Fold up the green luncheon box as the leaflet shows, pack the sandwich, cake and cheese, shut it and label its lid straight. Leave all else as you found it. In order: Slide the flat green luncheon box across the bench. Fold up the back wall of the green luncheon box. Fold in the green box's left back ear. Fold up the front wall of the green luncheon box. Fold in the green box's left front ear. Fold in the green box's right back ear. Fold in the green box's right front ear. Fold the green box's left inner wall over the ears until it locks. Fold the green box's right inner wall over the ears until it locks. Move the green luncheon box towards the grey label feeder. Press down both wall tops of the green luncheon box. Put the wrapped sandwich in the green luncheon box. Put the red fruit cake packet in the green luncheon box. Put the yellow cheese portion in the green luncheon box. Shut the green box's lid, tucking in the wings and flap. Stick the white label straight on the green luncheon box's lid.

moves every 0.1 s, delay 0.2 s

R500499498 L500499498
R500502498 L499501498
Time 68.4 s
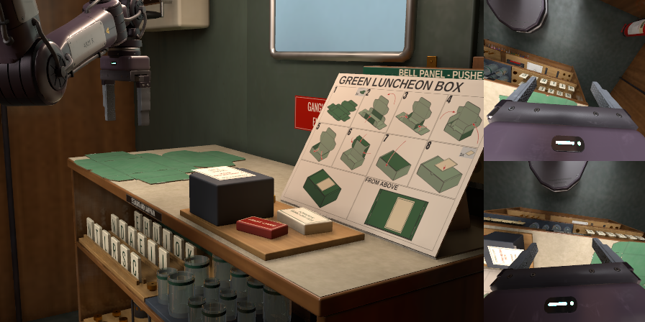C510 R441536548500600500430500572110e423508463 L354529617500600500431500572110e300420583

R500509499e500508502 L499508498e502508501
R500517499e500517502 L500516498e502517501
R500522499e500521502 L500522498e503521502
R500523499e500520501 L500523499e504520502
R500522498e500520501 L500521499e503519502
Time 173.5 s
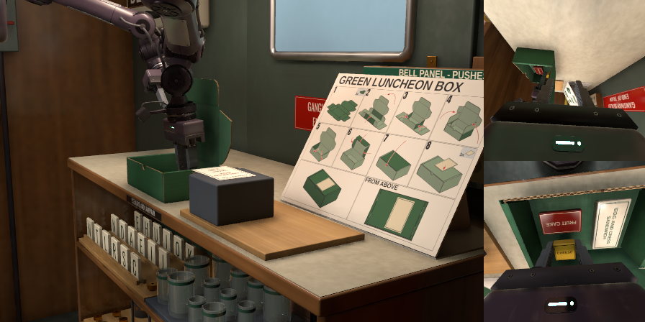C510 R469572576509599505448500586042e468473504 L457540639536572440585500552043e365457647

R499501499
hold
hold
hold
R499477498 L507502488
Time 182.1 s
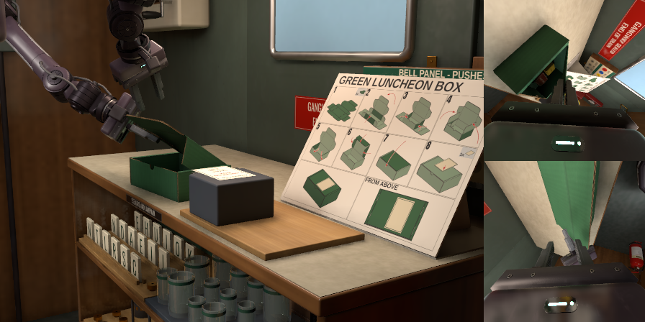C510 R447529585512581557423544454042e475461478 L450551600586541471550419531004e337476647

hold
hold
R499510495500494500500
R499520491500489500500
R497522491501492500500
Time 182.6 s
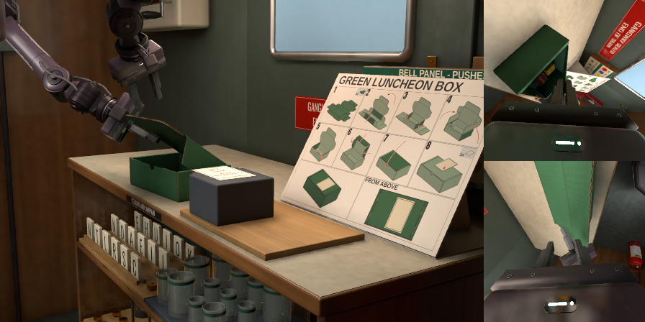C510 R446529586510582556423542452042e475460482 L450551600586541471550419531004e337476647

R495520494
R498522497
R502523500e498509503
R506522503e499506505
R509518505
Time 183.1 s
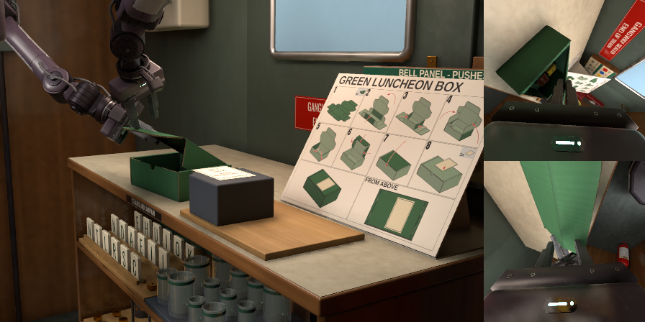C510 R445541583504582557428542445042e474466477 L450552600586542472549418530005e337476647

R512514507
R514511508500501499487
R512505506
R508499504
R505498502
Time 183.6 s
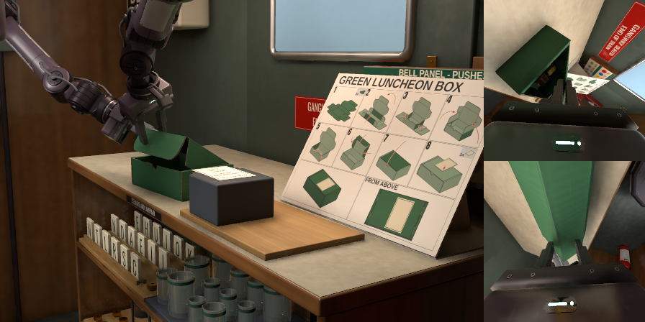C510 R448549586504582557427541445042e473469479 L450552600586542473549419531005e337476647

hold
hold
hold
hold
R499506498505500494500 L495505495504502495500
R497512496509500489500 L494509494508501490500e506512496
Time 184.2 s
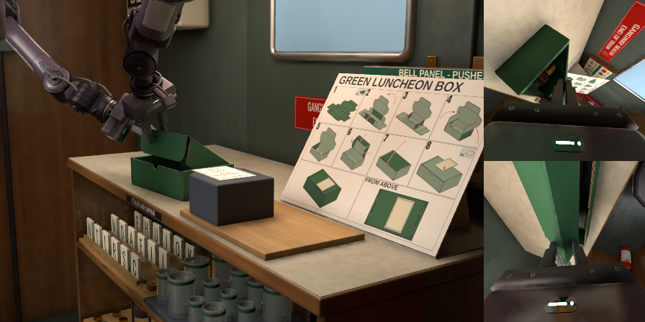C510 R450549587505582557428542445031e473469480 L450552600586542472549419531005e337476647

R496514495510500488500 L493512493509501489500
R497513496509501488500 L494511493509501490516
R499508497506501493500 L496508495506501494500
L497504496
hold
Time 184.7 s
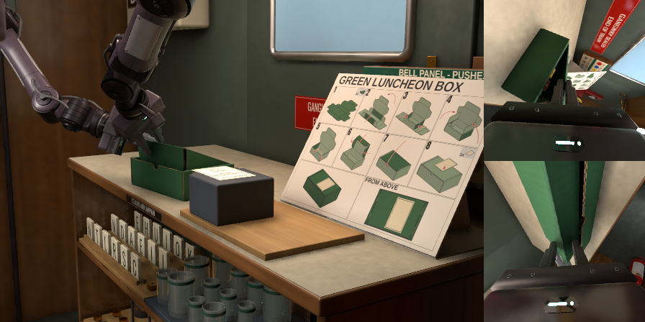C510 R448555586518571568437562453031e472475475 L449556599593529477533407518005e339483645

hold
hold
R499500499500500499500 L498499499
L490496501
L480493503
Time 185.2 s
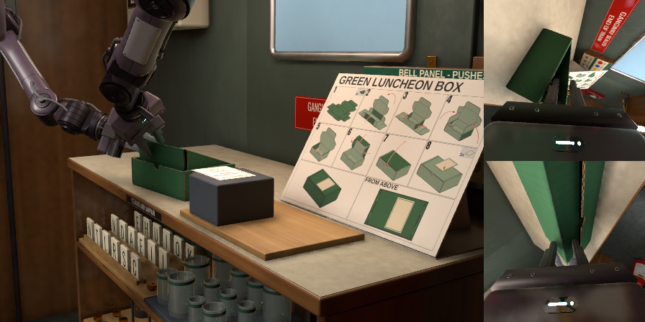C510 R449555586519570569437563453031e471476474 L448557599593530477534407517021e339483644

L475491505
R499501499499500501505 L475489506
R499502500495499507500 L475477506
R499504501491498512511e504492510 L477467505
R500504500488497514500 L485476503
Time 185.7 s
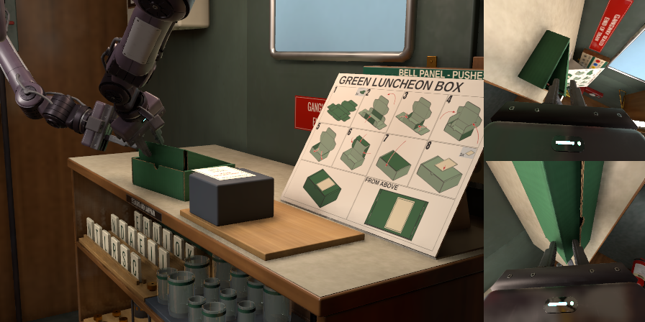C510 R448555586518572568437561452031e471476474 L437552601593530477534408517021e330478646

R500504499486497516514
R499506498484498519500
R498509497482500522500
R498510497483500520500 L500499498
R499510498487500516500
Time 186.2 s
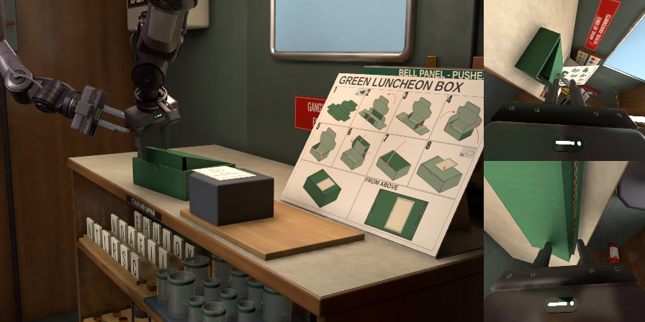C510 R448558586490588547425525438050e473472482 L432544603593530477534407517021e321470646

R499509498493500509500
R499507498
R499504498
R499504498
hold
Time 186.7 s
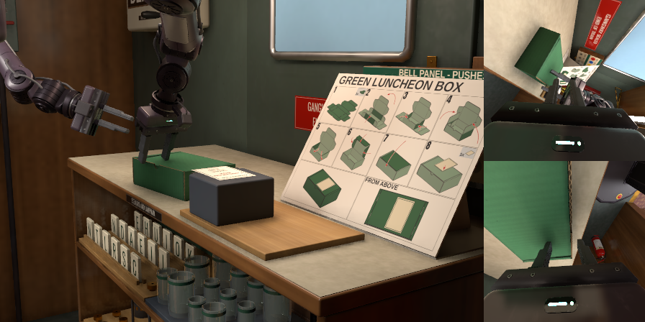C510 R448562585473590533423500436051e471473492 L432544603593529477534407517021e321470646

hold
hold
hold
L501500499
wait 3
R500485491500500500497e504490494
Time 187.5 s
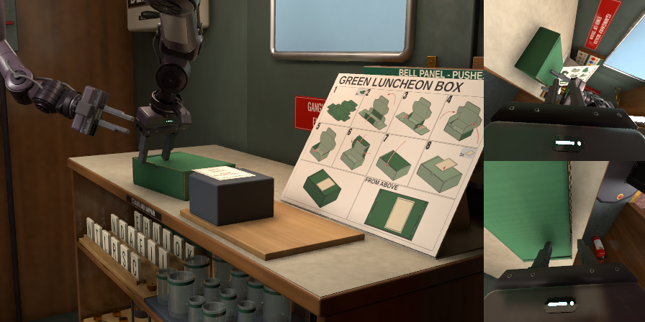C510 R448562585473590533423501436050e471473492 L432544603593529477534407517021e322471646

R500469483500500500493
R502470470501500501500
R503484455502500501488 L502499495500502500500
R504491449503500501500 L514501481501509500500
R504492449502499501494 L528502468503517500500e533509504
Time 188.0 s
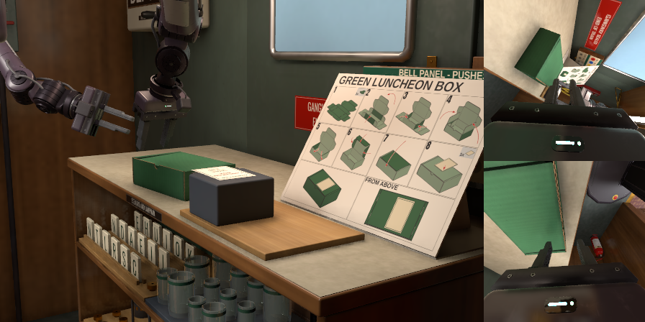C510 R449553576473590534423500437042e474468484 L432544603593530476534408517021e322471646

R505493450502499501500 L534503463504521500500e542509504
R505493451502500501495 L534504463503521500503e545508502
R503492451502500501500 L531504463503521501500
R502492451502499500495 L530504462503521500500
R502492450502499500500 L530503463503521500500
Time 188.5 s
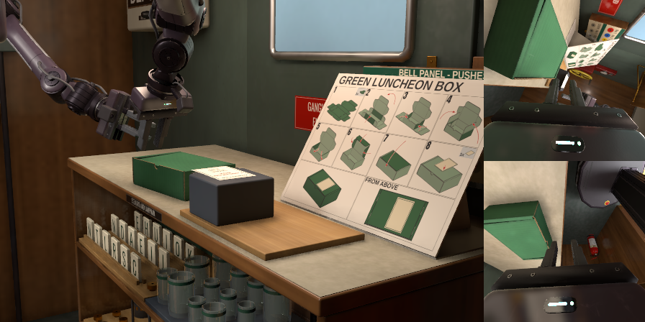C510 R452548548471588538423502437027e470464454 L448546585580531448537407501021e338475648

R503493454502500501500 L530503464504521500500
R502496472 L531504464504521500500
R500499491 L530505465503521501500e559500476
L529504468503520501500e559499470
L527504470503519500503e553499465
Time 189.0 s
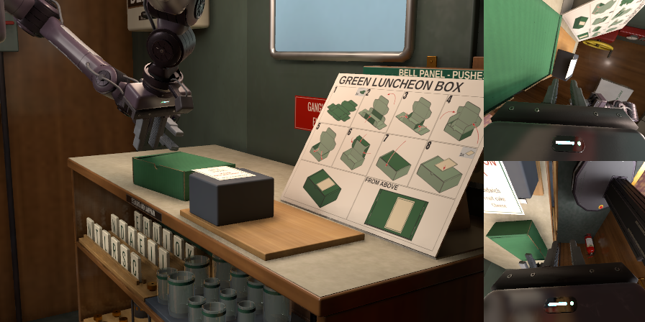C510 R453545527471586541423504436022e457458431 L466549565553535423533408480024e366478642

L525503471503518500500
L521502473503516500500
L515501480502512500500
R498499500 L509500488501508499500
L504499496
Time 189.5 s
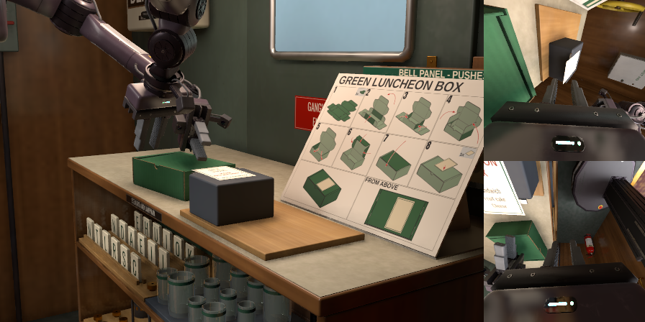C510 R454545528470587540423503436022e457458431 L480551550526539412525409467027e394477623

hold
L498499501
hold
hold
hold
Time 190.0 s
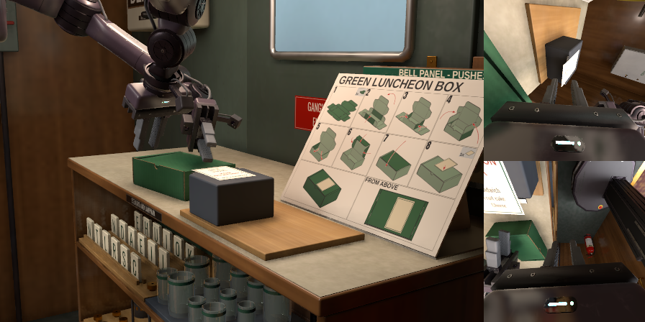C510 R453545528470587540423503436022e457458431 L483551547520540411522409464027e399478617

hold
L497500501
hold
L497499501
hold
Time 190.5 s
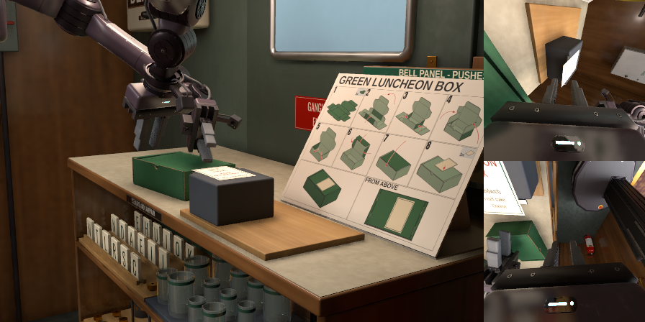C510 R454545527470587540423503436022e457458431 L482551547520540411522409464027e399478617

hold
L503508479500501500500
L507516460500502500500
L505515463
L503507479500500500474
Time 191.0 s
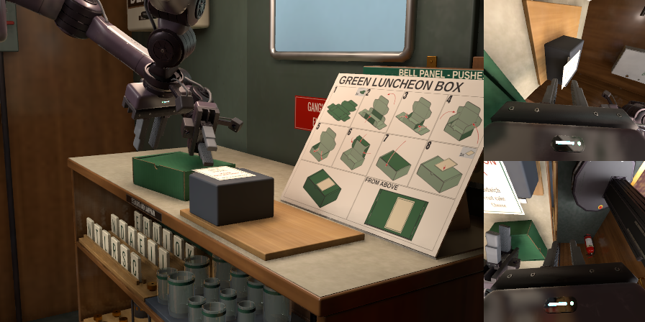C510 R453545528470587540423503436022e457458431 L483554541519540410522409464027e400479614

L501499492
L499493498
L498492501
L498494501
hold
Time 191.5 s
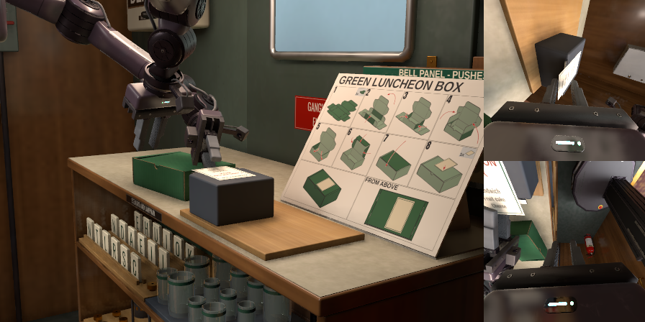C510 R454545527470587540423503436022e457458431 L486556533518540410522409464027e403483605

L499496499
L499490498
L501480496
L502474494
L503470493500499500500
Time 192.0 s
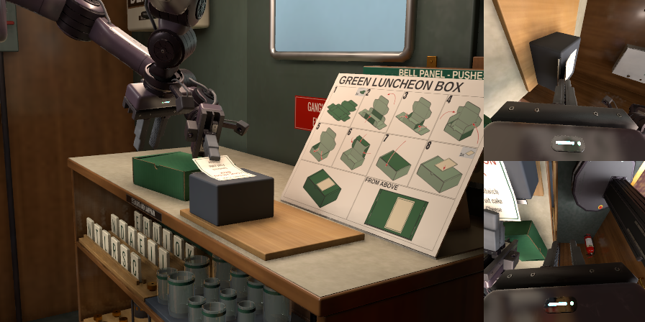C510 R454545527470587540423503436022e457458431 L486552532518540410522409464000e403481607

L502463495500497501500
L501459500501493502500
L497472513501483504500
L491490526501474505500e470498541
L488500533501470506500e466503538
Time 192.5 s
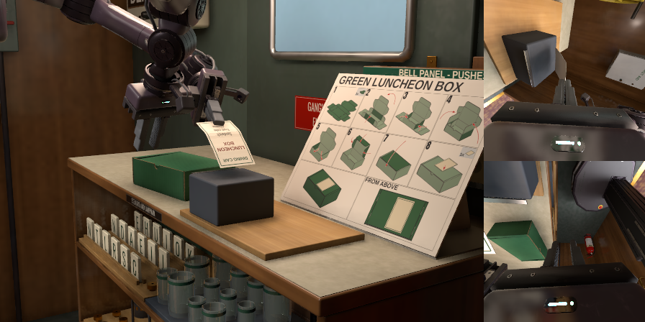C510 R454545527470586541423503436022e457458431 L488534530526541413527410465000e403471615

L488502533500469507500e468505530
L488505533500470507500
R502500501 L489506533501470507500
R514499513e513499516 L488505534502469507500
R525497526e522501529 L487505535502469507500
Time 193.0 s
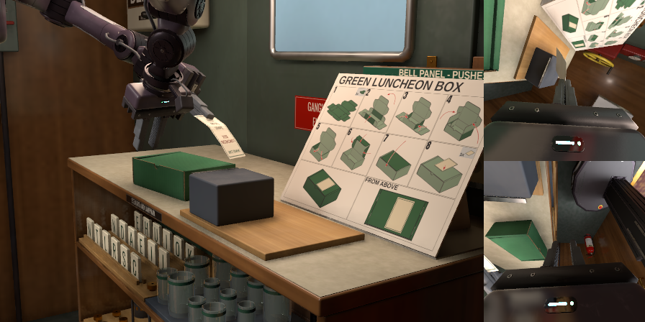C510 R453545528470587540423503436022e457459431 L482535548563548439553416488000e385472634

R531497533e524502535 L487505537501470507500
R531497533 L486506537501470507500
R531497532 L485504535502470506500
R530497531 L484504532502472506500
R529496530 L485503530502474506500e499510497
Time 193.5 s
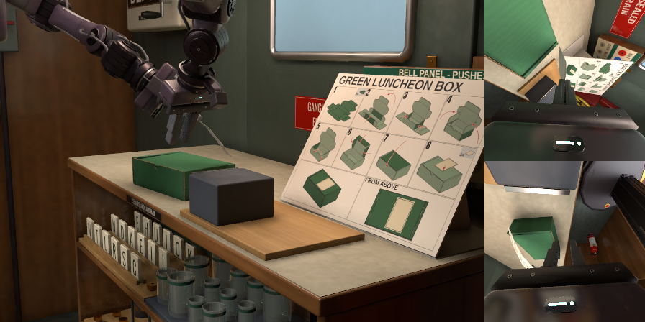C510 R468544542470586540423503436022e466459445 L475538568579559483562424520000e374475640

R528496529 L486503527501476506500e501514494
R526497527 L490502520501482504500
R523498525 L493502514501489503500
R517498519 L496501507501494501500
R510498511
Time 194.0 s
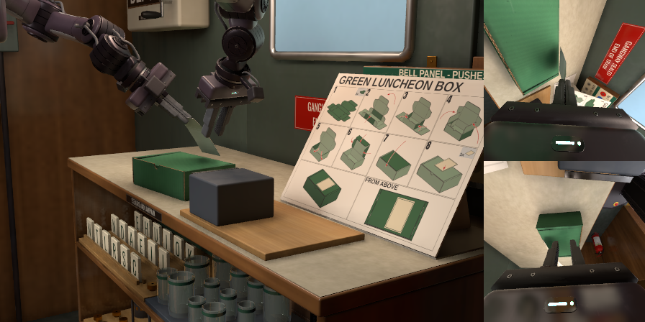C510 R484543559470586540423503436022e473460464 L469539582573567516555429544000e372481638

R504498504
hold
hold
R499500500
R497501503 L499501500
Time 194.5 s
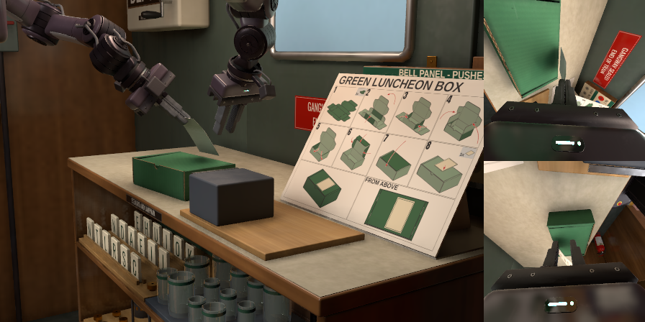C510 R489542563470587540423503436022e474460471 L468539583572567519554429545000e372483637

R488507515499500499500e501502515 L499506499
R479513528e502506526 L498512498
R474516535498500498500 L493514496500500501500
R476516533 L489513493
R484509520499500499500 L488514491
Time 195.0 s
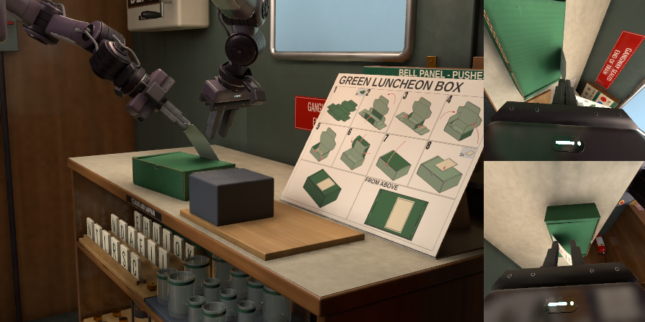C510 R485546569471587540423504436022e475461476 L468543582572567519554429545000e373483637

R494502506 L489515490
R497498502 L493515488
L495517493
L495519496
L496517498
